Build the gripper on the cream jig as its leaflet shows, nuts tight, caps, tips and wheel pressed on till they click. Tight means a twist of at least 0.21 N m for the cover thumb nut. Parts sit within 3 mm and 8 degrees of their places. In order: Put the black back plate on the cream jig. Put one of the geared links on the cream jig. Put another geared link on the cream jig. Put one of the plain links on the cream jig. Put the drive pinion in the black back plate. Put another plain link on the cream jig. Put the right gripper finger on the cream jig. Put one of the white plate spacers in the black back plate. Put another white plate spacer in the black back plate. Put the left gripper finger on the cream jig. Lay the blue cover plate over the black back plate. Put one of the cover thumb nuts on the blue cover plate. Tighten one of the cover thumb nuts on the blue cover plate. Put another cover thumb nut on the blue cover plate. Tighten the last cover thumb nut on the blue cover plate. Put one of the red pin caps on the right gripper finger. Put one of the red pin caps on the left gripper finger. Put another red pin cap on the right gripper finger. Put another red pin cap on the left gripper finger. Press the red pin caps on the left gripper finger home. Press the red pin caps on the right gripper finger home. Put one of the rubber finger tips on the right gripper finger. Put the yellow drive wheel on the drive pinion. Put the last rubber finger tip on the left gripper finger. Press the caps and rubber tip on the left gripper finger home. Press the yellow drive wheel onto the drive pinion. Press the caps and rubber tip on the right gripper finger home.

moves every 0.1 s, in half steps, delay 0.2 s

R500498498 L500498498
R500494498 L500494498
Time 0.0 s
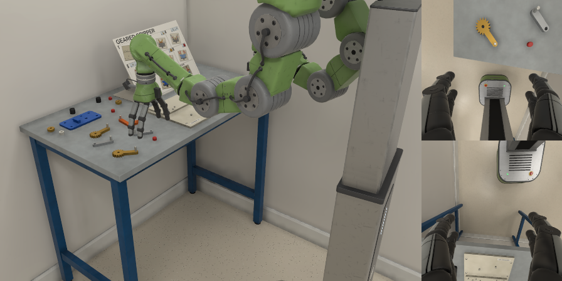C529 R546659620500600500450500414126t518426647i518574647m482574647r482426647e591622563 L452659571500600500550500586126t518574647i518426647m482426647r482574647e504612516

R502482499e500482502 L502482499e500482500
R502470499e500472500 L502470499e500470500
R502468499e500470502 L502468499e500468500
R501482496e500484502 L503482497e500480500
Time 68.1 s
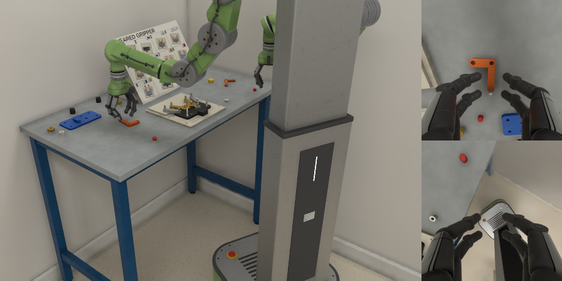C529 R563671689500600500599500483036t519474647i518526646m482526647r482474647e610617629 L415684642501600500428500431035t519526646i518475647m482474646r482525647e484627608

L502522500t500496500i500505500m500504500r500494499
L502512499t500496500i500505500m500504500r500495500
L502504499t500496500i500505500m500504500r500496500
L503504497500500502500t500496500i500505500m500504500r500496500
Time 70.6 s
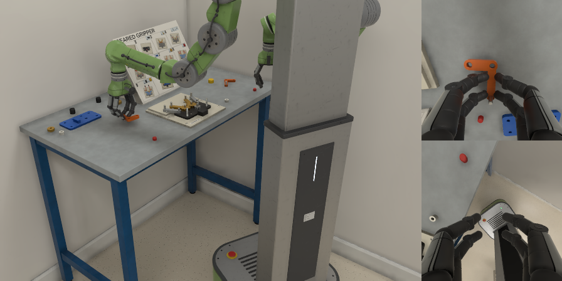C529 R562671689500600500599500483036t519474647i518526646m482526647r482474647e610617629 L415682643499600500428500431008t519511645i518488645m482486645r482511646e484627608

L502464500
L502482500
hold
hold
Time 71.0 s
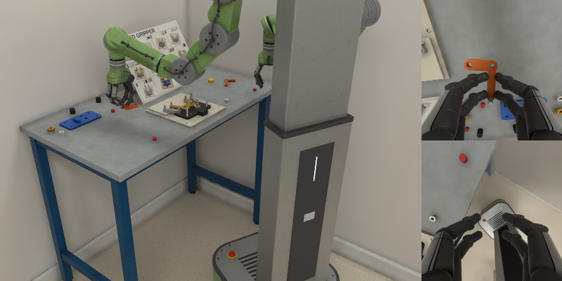C529 R563671689500600500599500483036t519474647i518526646m482526647r482474647e610617629 L415671643499600500428500431008t519511645i518488645m482486645r482511646e483625609

hold
L520492509
L544486523500498500500
L577488541500496500500
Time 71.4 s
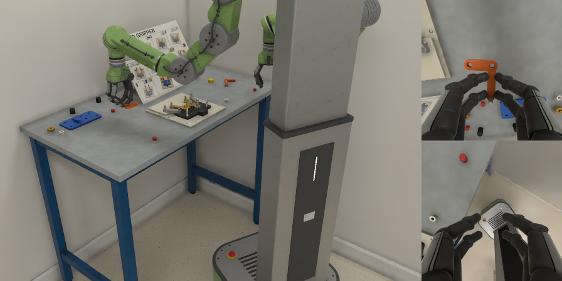C529 R562671690500600500599500483036t519474647i518526646m482526647r482474647e610617629 L415671643500600500428500431008t519511645i518488645m482486645r482511646e483624609

L603492558500496500500
L619496568500496500500
L627496572500494498500
L627498572500494498500
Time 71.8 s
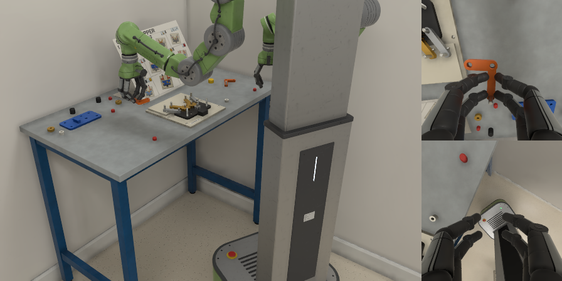C529 R562671689500600500599500483036t519474647i518526646m482526647r482474647e610617629 L429669650499600500429499429008t519511645i518488645m482486645r482511646e491626609

L627500572500494498500
L627500572500492498500
L626500574502492499500
L628498574502494499500
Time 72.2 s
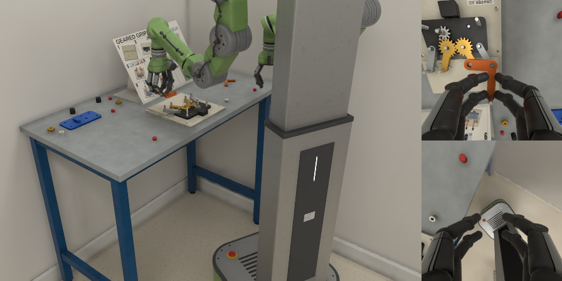C529 R563671690500600500599500483036t519474647i518526646m482526647r482474647e610617629 L455668665499600499432499427008t519511645i518488645m482486645r482511646e502629609

L629498572501494496500
L623500571501494496500
L614502566
L589506550502496499500
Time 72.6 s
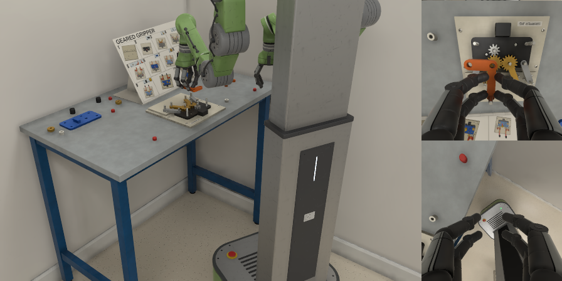C529 R563671690500600500599500483036t519474647i518526646m482526647r482474647e609617629 L481668680499600499436499423008t519511645i518488645m482486645r482511646e508630612

L562510533
L531506516
L511500505
hold
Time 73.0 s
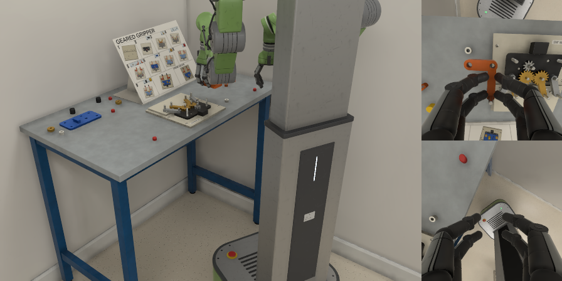C529 R563671690500600500599500483036t519474647i518526646m482526647r482474647e610617629 L499670690499600499438499421008t519511645i518488645m482486645r482511646e511630618

hold
hold
hold
L498500500
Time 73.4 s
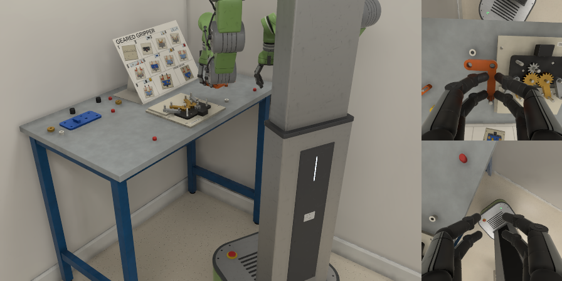C529 R563671690500600500599500483036t519474647i518526646m482526647r482474647e610617629 L501670691500600500438500421008t519511645i518488645m482486645r482511646e512630618

hold
hold
hold
B502504500
B507514500
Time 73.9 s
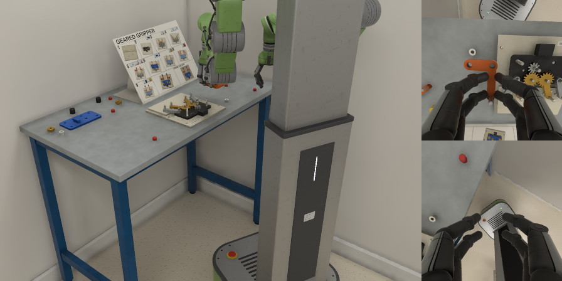C529 R563671690500600500599500483036t519474647i518526646m482526647r482474647e610617629 L501670691500600500438500421008t519511645i518488645m482486645r482511646e511630618

B515528500
B521540501
B525548501
B525549501
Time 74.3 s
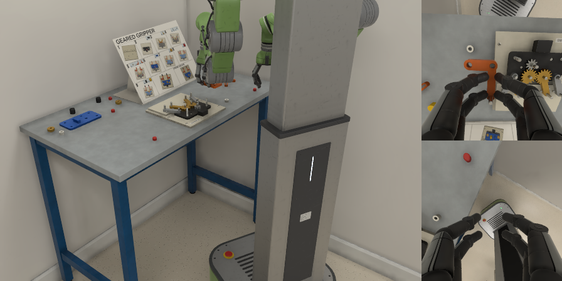C529 R559671690499600500599501483036t519474647i518526646m482527647r482474647e603617629 L496670691499600500438500421008t519511645i518488645m482486645r482511646e505630618

B523544501
B518534501
B510519500
hold
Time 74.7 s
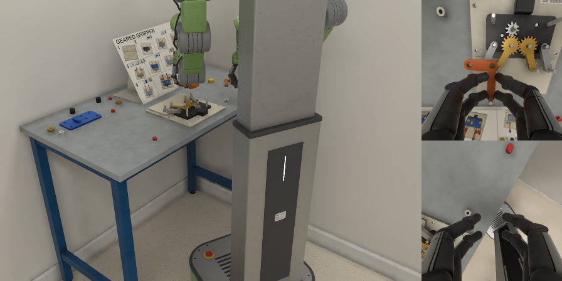C529 R533671690501600500599499483036t519474647i518526646m482526647r482474647e582617630 L471671692501600500439501421008t519511645i518488645m482486645r482511646e484630619

hold
hold
hold
hold
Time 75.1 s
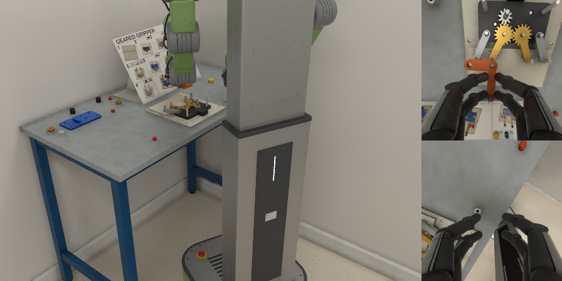C529 R530671690500600500599500483036t519474647i518526646m482526647r482474647e577616629 L467670692500600500438500421008t519511645i518488645m482486645r482511646e478630619

hold
L495500497
hold
hold
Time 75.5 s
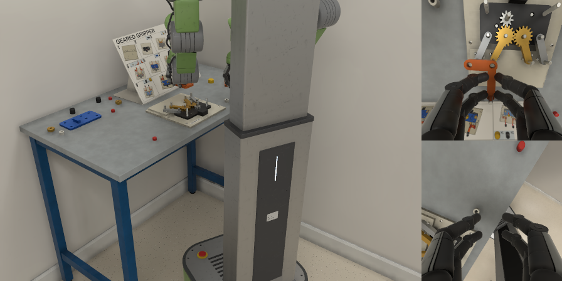C529 R529671690500600500599500483036t519474647i518526646m482526647r482474647e576617630 L467671692500600500439500421008t519511645i518488645m482486645r482511646e478630619

hold
L504510499
L502522499
L502528499
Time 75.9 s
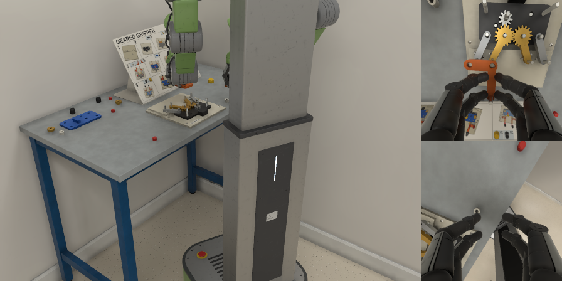C529 R530671690500600500599500483036t519474647i518526646m482526647r482474647e576617630 L467670692500600500439500421008t519511645i518488645m482486645r482511646e478630619

L502526499
L503516497
hold
hold
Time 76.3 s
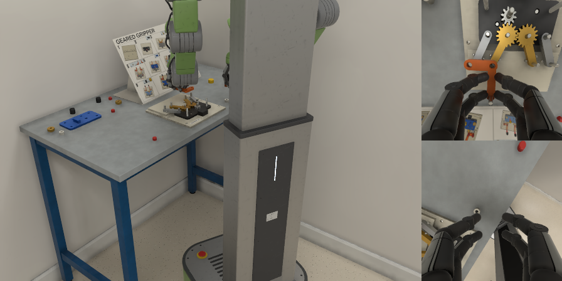C529 R529671690500600500599500483036t519474647i518526646m482526647r482474647e576617630 L468676692500600500438500421008t519511645i518488645m482486645r482511646e479631618

hold
L497500497
L492504498
L493504496
